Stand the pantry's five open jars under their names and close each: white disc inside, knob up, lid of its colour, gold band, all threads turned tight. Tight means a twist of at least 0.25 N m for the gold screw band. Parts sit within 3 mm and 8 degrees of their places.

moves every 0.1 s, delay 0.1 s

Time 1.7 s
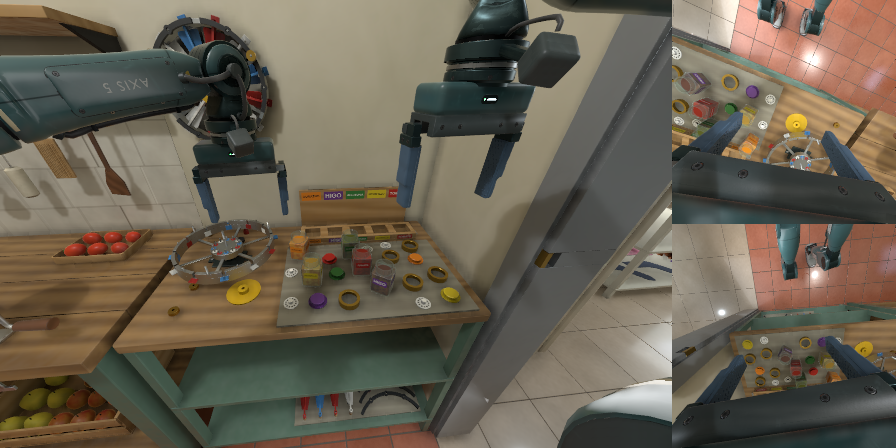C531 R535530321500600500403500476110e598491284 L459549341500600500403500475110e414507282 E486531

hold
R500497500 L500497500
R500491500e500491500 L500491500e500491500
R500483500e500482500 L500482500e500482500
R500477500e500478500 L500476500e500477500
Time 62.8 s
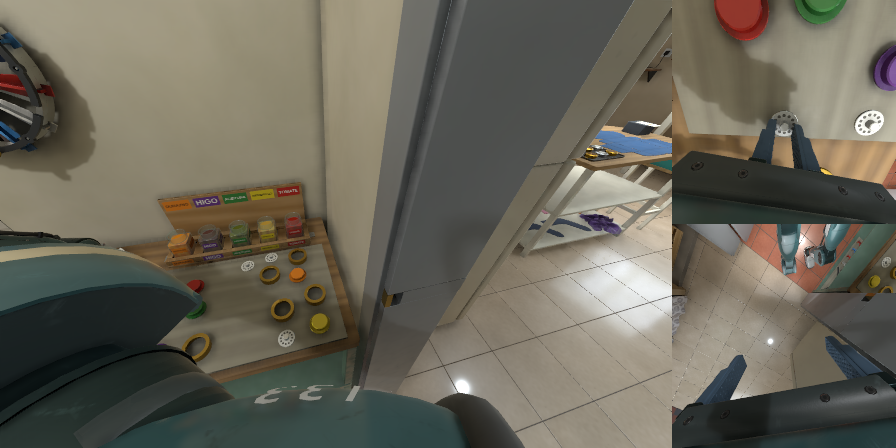C540 R588527273500600500412500548110e609488203 L369638326500600500507500400023e375528275 E529540

L500505500
hold
hold
hold
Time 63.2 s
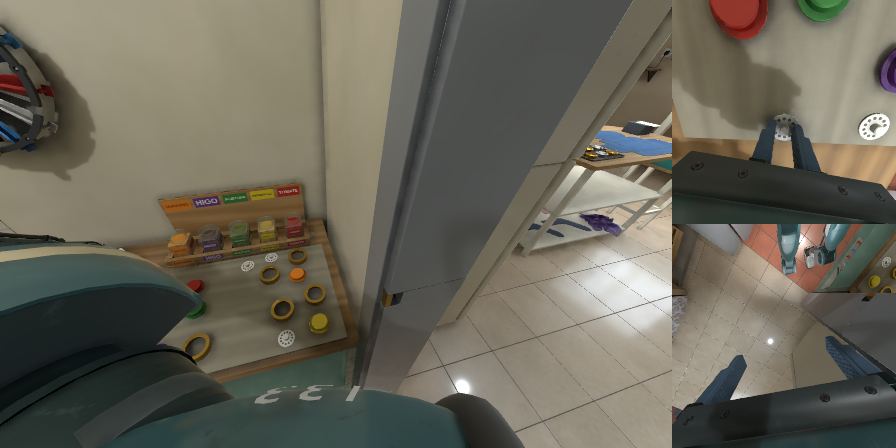C540 R588527273500600500412500548110e609488203 L369640326500600500507500400023e375529276 E529540

L500501500500500500478
hold
hold
hold
hold
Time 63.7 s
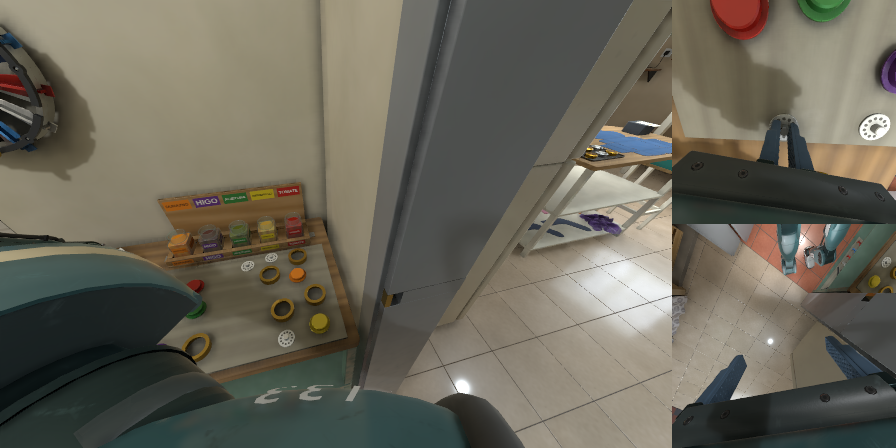C540 R588527273500600500412500548110e609488203 L369640327500600500508500400012e375529276 E529540

hold
L500495503
L501483509
L502473522500498500500
L504469537500496500500
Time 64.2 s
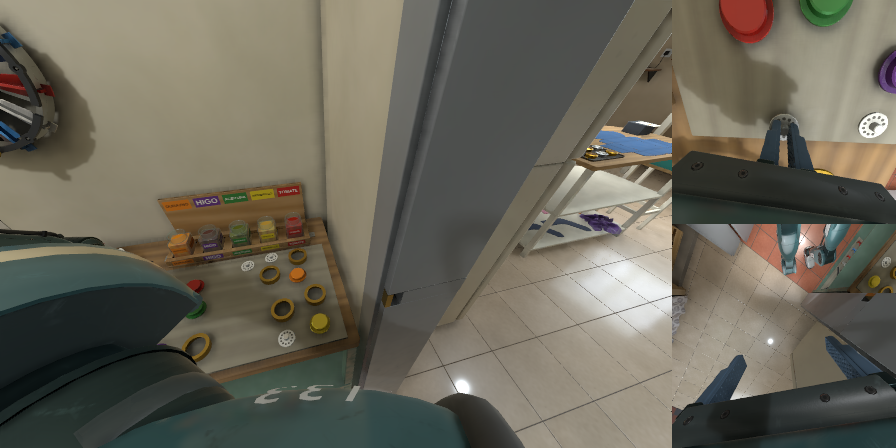C540 R588527273500600500412500548110e609488203 L369636328500600500507500400011e375528275 E529540

L505470549500495500500e503510519
L505473554500494501500e504517524
L505475555500494501500
L505474556500495500500
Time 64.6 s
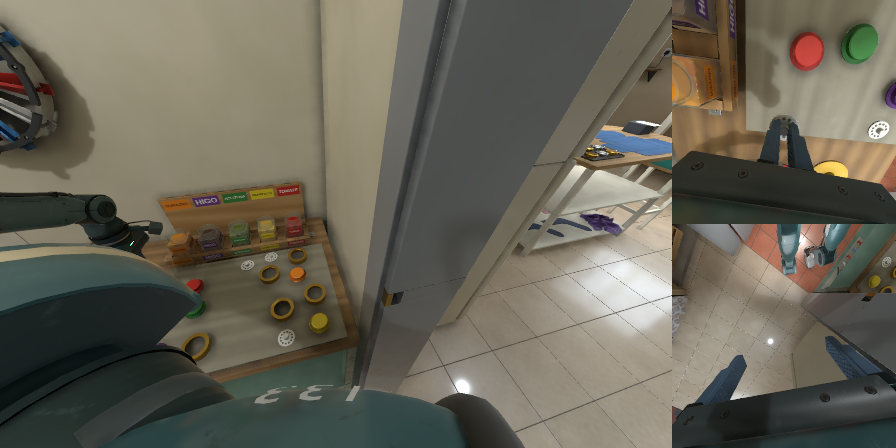C540 R588527273500600500412500548110e609488203 L371623348500600500515500401011e376531282 E529540

L506478554500495500500
L505482553501495501500
L504492543501496501500
L503504526
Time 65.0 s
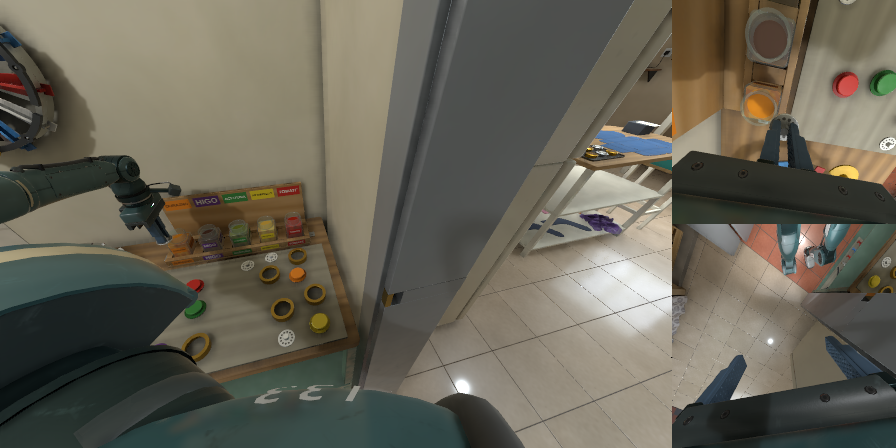C540 R588527273500600500412500548110e609488203 L373613372500600500523500403011e383540299 E529540

L501508513
L499505504500500500500
hold
hold
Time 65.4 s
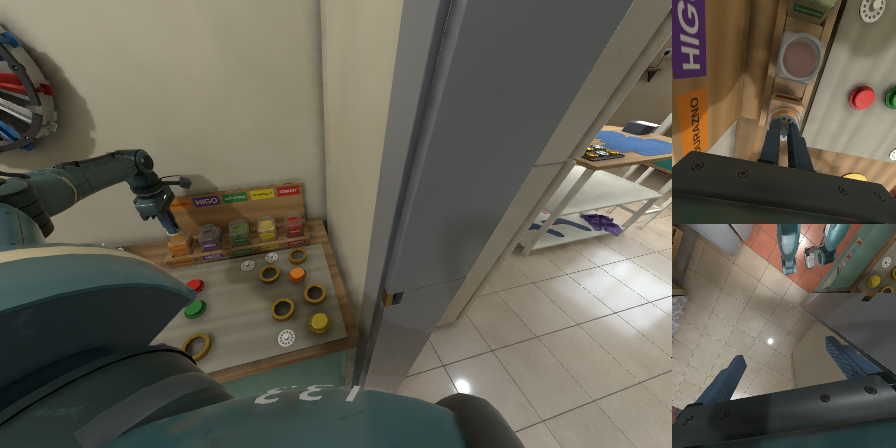C540 R588527273500600500412500548110e609488203 L374615380500600500524500403011e388544307 E529540

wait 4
L500501500
L500504500
L500506500
L500506500
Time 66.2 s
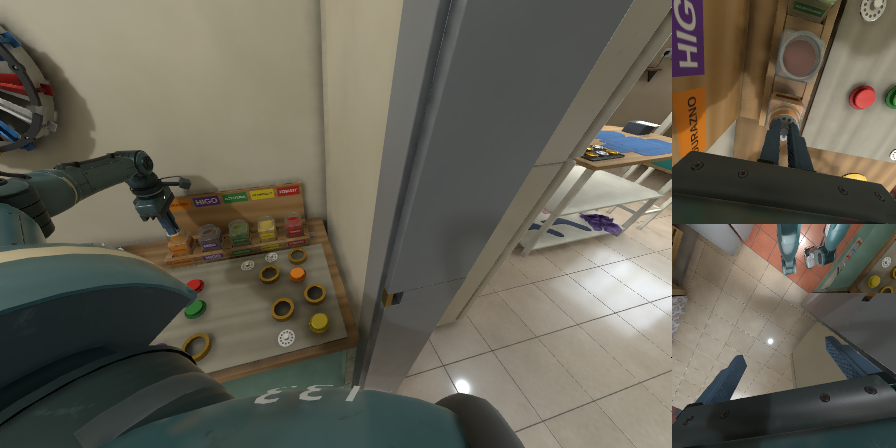C540 R588527273500600500412500548110e609488203 L374615379500600500524500403011e388544307 E529540

L500505500
L500505500
L500506500
L500506500
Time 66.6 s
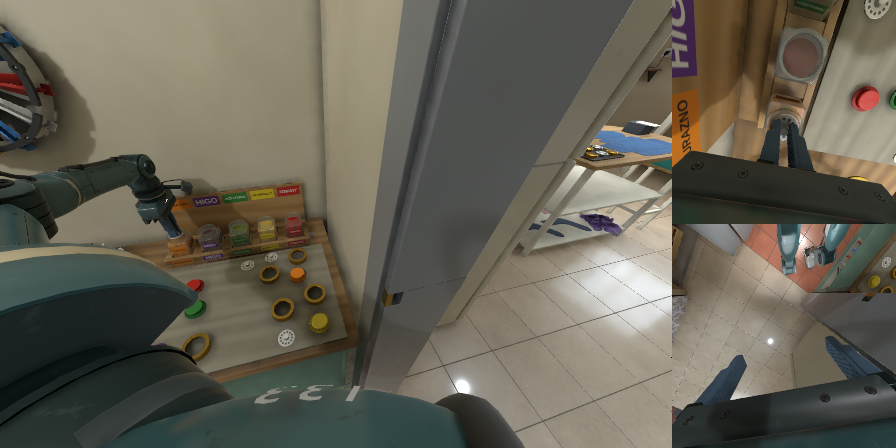C540 R588527273500600500412500548110e609488203 L374618379500600500524500403011e388545308 E529540

L500505500
L500505500
L500506500
L500505500
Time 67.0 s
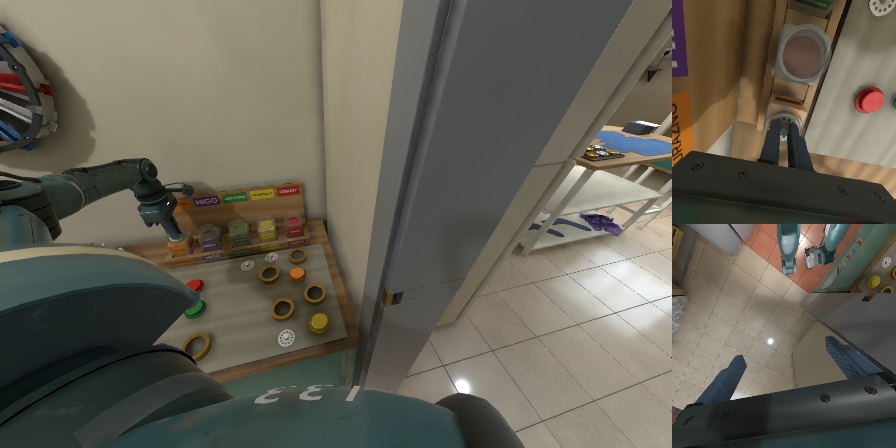C540 R588527273500600500412500548110e609488203 L374620379500600500524500403011e389546308 E529540

L500504500
hold
L500502500
hold
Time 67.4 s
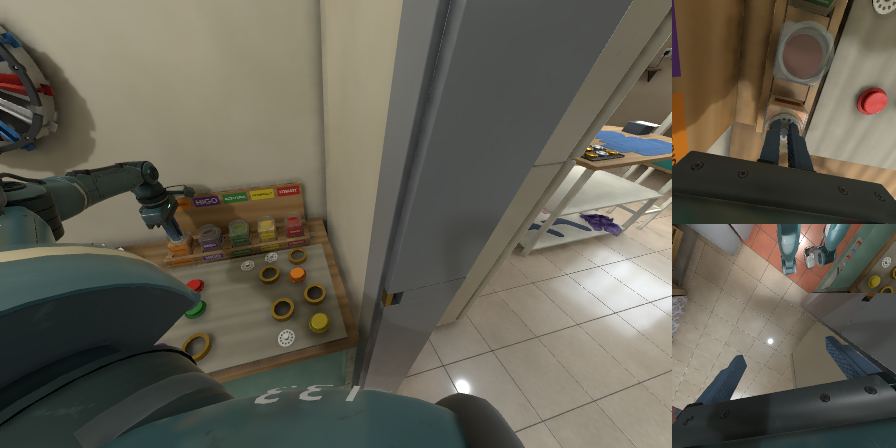C540 R588527273500600500412500548110e609488203 L374622379500600500524500403011e389546309 E529540

hold
L500500500
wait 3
L500501500500500500510
L500501500500500500505
hold
hold
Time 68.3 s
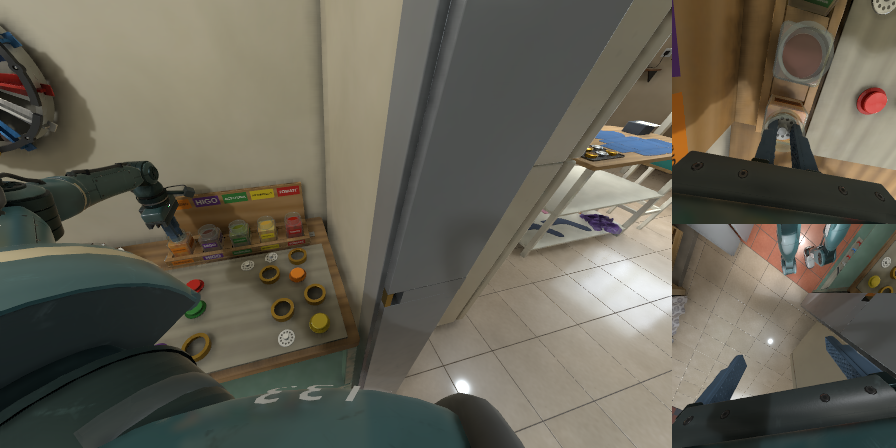C540 R588527273500600500412500548110e609488203 L374622379500600500524500403016e389546309 E529540

L500495501500501500500
L500482501500504500500
L500467499500509500500
L500455496500516500500
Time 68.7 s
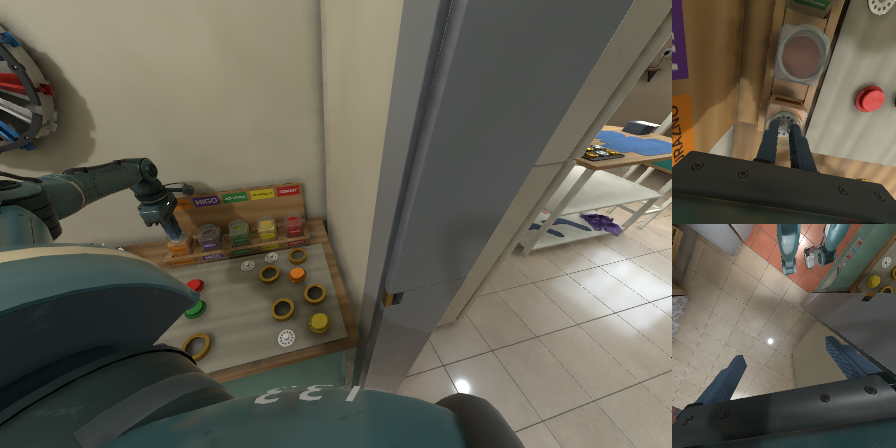C540 R588527273500600500412500548110e609488203 L374618380500600500522500402016e388545308 E529540

L501455491500520500500
L501468481500519500500
L501486470499518500500
L502503458499520500500
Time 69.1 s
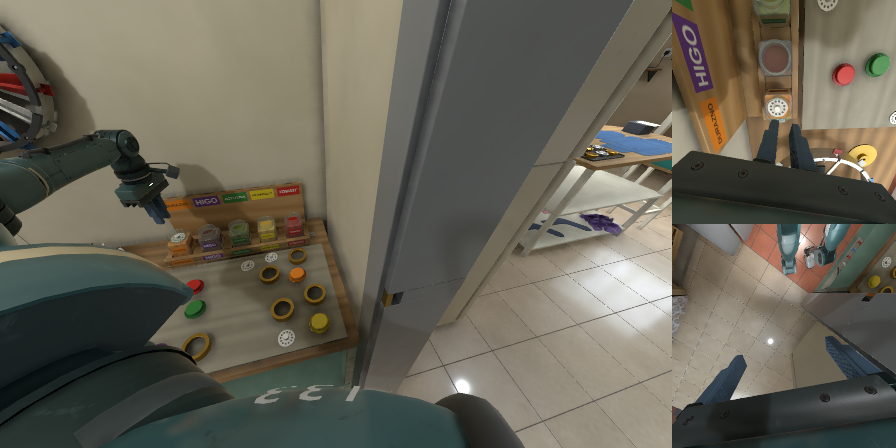C540 R588527273500600500412500548110e609488203 L374601375500600501495501400016e383539300 E529540

L503514449499523499500
L503520445499525499500e486482453
L504523444500526499500e489487453
L504523444500526499500e493487457
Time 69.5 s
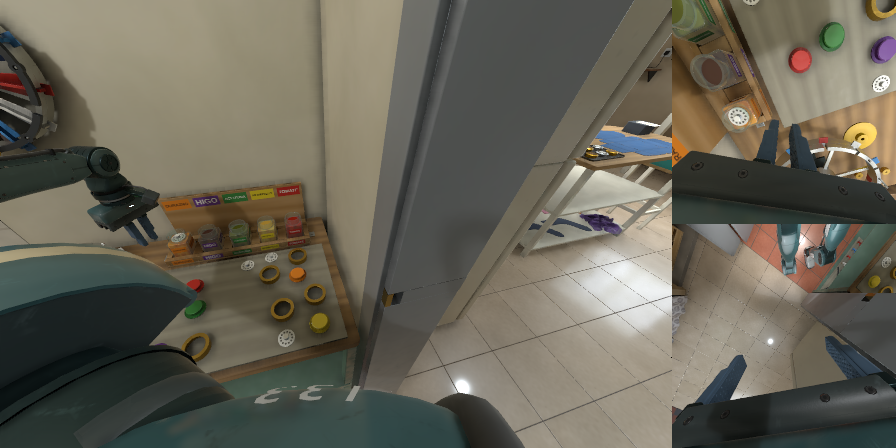C540 R588527273500600500412500548110e609488203 L375604357499600500466500406016e376531281 E529540

L503523445499526499500e497485461
L503523445499526499500e499489462
L504522445499526499500
L503522445500525500500
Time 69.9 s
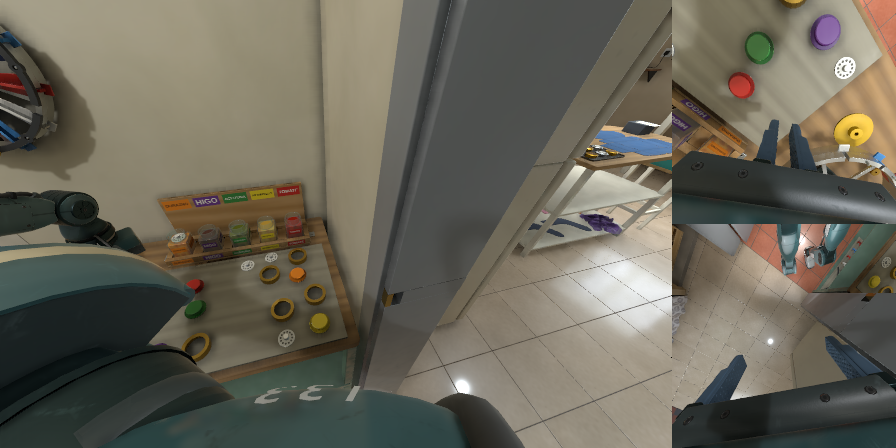C540 R588527273500600500412500548110e609488203 L377614333500600500432500427016e374526263 E529540

L503523446500525500500
L503524448499525499500
L503522456499521500500
L502519471500514500500e502501488
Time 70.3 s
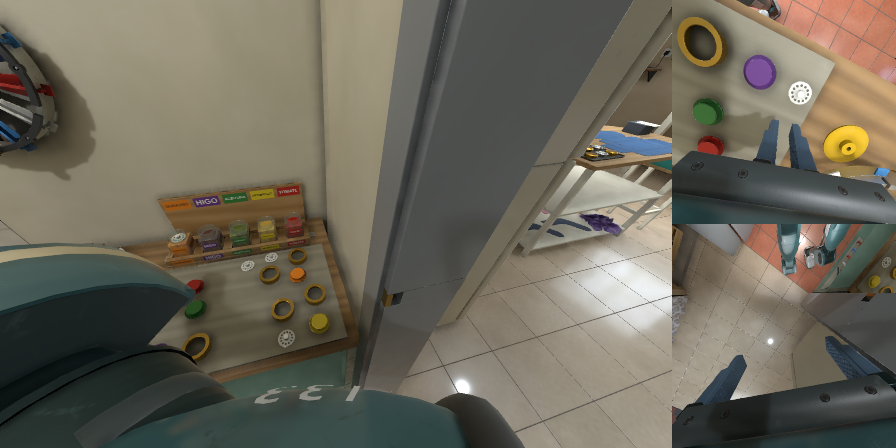C540 R588527273500600500412500548110e609488203 L379625308500600500409500458016e376521249 E529540

L501514484500507500500
L500507493499502500500
hold
hold
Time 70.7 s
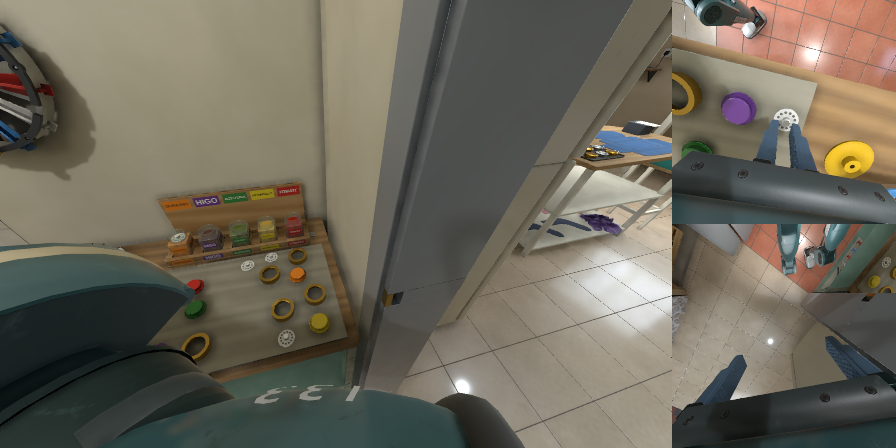C540 R588527273500600500412500548110e609488203 L380632297500600500403500475016e377521246 E529540

L500499501500500500500
hold
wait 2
L498508501500500500506
L496516502
